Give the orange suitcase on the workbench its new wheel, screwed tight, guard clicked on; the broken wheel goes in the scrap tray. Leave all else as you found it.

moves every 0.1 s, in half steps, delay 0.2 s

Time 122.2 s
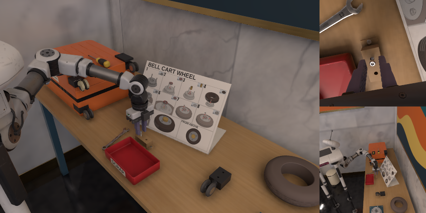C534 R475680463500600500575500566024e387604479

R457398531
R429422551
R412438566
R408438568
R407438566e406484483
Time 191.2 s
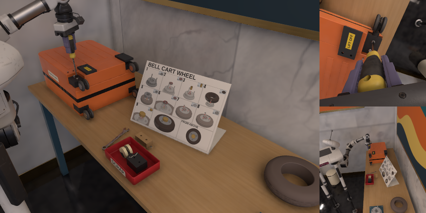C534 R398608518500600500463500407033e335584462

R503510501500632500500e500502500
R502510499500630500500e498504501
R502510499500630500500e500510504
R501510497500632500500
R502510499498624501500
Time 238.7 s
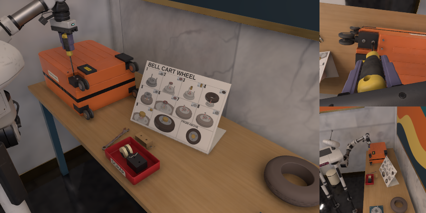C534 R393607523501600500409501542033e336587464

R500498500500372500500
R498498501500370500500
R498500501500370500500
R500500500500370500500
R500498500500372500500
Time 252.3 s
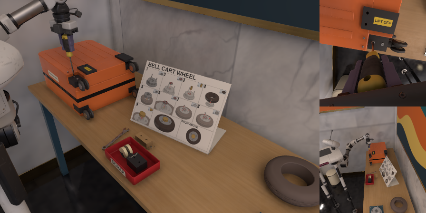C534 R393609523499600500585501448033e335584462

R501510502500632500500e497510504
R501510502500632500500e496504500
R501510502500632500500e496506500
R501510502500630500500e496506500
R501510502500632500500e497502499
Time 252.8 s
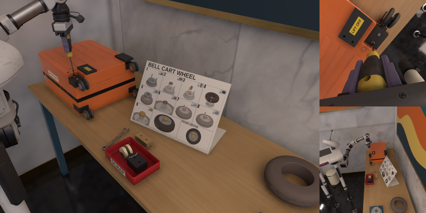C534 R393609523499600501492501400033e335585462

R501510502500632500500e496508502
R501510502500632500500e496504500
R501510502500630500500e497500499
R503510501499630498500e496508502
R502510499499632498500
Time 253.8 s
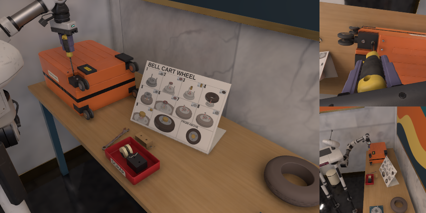C534 R393609523501600501413500550033e334588464

R502502499497504499500
R502494499497496499500
R503492501497454499500
R502492499500406500500
R500496500500378500500
R498498501500372500500
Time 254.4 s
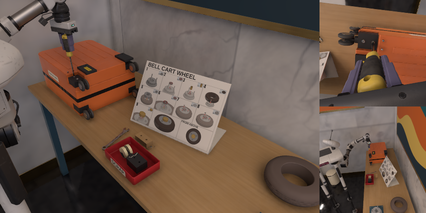C534 R393608523501600500409501542033e335587464

R499500503500370500500
R501500502500370500500
R498500501500370500500
R498498501500372500500
R498498501500372500500
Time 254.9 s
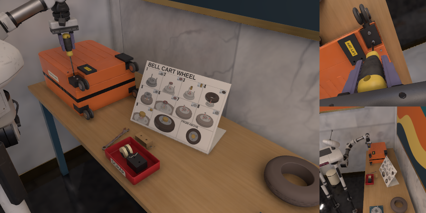C534 R393608523500600501420500440033e335581461

R500500500500370500500
R499500498500370500500e503484492
R498498501500372500500
R498500501500372500500e501504502
R497500499500370500500
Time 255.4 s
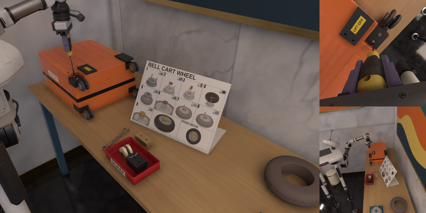C534 R393608523499600501519501402033e336575458

R499500498500370500500e499506503
R499498498500370500500e499498498
R502500499500372500500e501502502
R500500500498372501500e502498499
R501500497498372501500e501502502
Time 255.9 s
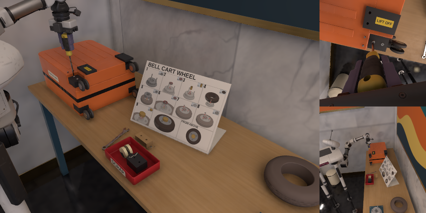C534 R393608523499600500596501474033e336575458

R501500497500370500500e498502501
R502500499500370500500e497502499
R500500500500378500500e498504501
R500508500500420500500
R500518500500474500500
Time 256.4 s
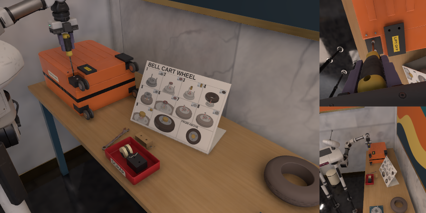C534 R393608523500600499566500575033e336575457

R500516500500540500500
R500512500498590501500
R499510503498618501500
R498510501498624501500
R498510501497624499500e496522511
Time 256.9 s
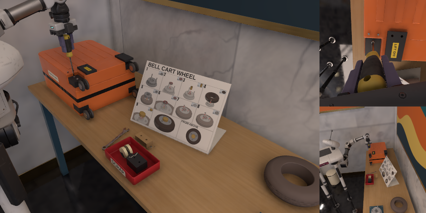C534 R393609523500600500561500579033e335577458

R499510503498624501500
R499512503498624501500
R501512502500624500500
R501512502500624500500
R501512502500620500500e496508502
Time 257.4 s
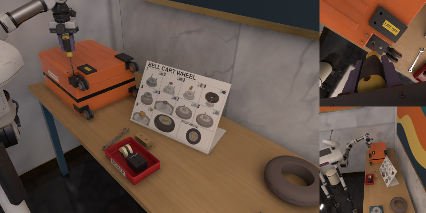C534 R393609523499600500599501486033e335583461

R499512503498600501500e496500495
R499512503497576499500
R499510503498562501500
R501510502498560501500
R501512502500560500500
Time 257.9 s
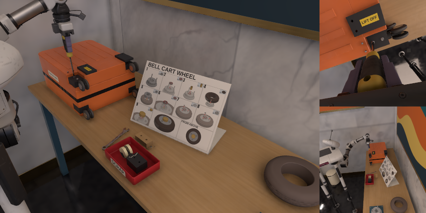C534 R393609523499600501552501414033e335584462

R501510502500560500500e495502498
R501510502500560500500e495492494
R501510502500560500500e496494495
R501500502500486500500e501504502
hold
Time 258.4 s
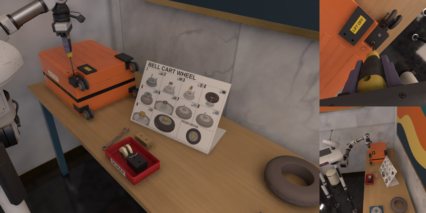C534 R393609523499600501505501400033e335584462

hold
hold
hold
R499504503499506498500
R497506504498514496500
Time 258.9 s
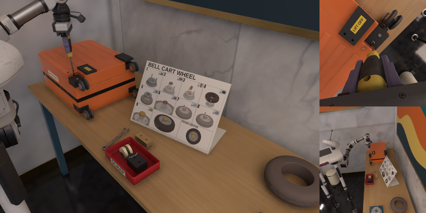C534 R393609523499600501511501401033e335585463

R496506502499516498500
R498506501499514498500
R500506500500512500500
R501506502500512500500
R501506502500512500500
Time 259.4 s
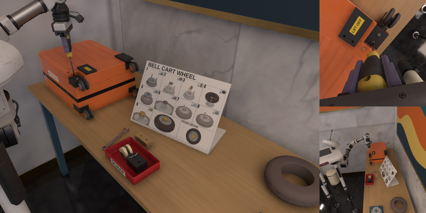C534 R393609523500600500502500400033e335586463

R501506502500512500500e497494495
R500506500500512500500e496486491
R500506500500512500500
R501506502500514500500
R501506502500516500500
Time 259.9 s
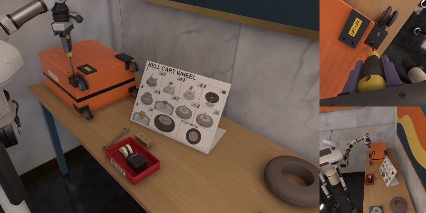C534 R393609523500600500494500400033e335585462

R500500500500500500500
hold
hold
hold
hold
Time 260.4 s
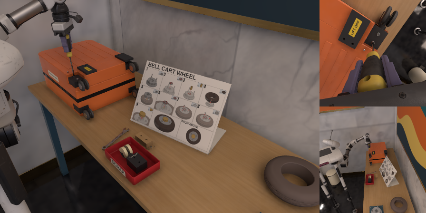C534 R393609523501600500493500400033e334584462

R500504500501502502500
R503506501499504503500
R503506501499504503500
hold
hold
R500494500500502500500
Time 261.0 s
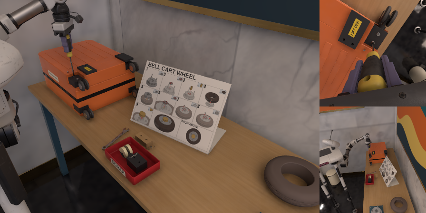C534 R393609523500600500492500400033e335584462

R500478500500498500500
R500456500
R500438500504496500500
R504456505509474505500
R509476514515446508500
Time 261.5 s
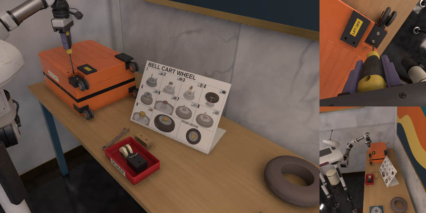C534 R393604523500600500493500400033e336582462

R514492520523420511500
R517500523532408511500
R526512532543406511500e522474494
R533518542554410512500e528492509
R537524546562414509500e536512525
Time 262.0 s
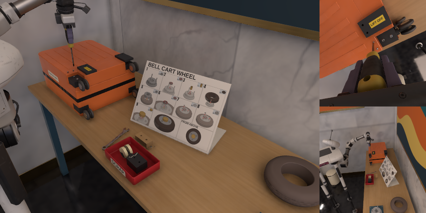C534 R396600528488598516547520414033e341574460

R540528547566416504500e543520530
R543534548572420499500e551516529
R547536548577424495500e560512529
R546542547583432488500
R544548546585438484500
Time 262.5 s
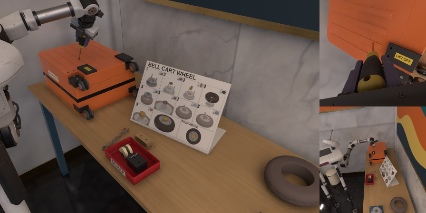C534 R406606539460578548585551487033e351575465

R538554544590444480500
R538556539593450481500
R534568535593466496500
R530576530588482514500e587566530
R520570519561494517500e565556520
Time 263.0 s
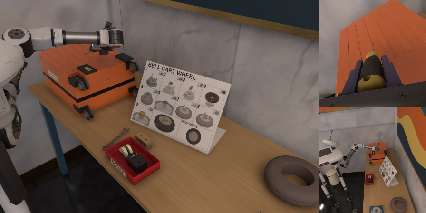C534 R416619550440540569579518558033e367583473

R511554508531498510500e542532509
R501538502510498502500e525508501
R500534500503500501519e516506501
R500522500e507504501
hold
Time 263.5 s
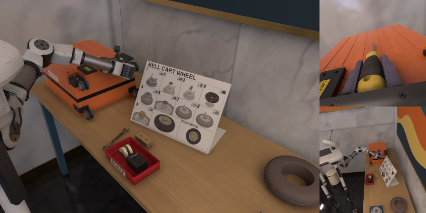C534 R420634553434507575575501566033e381594477

hold
hold
hold
hold
hold
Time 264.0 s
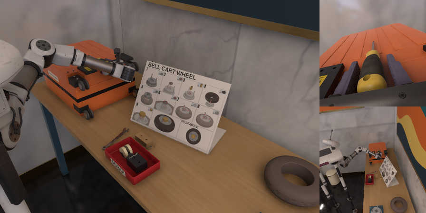C534 R420636553434507575575501566052e382594477

R496460497497500499500
R491426495494500496500
R484426490479500479500
R480464485461500463500
R474488482449500453500
R472494478446500452500
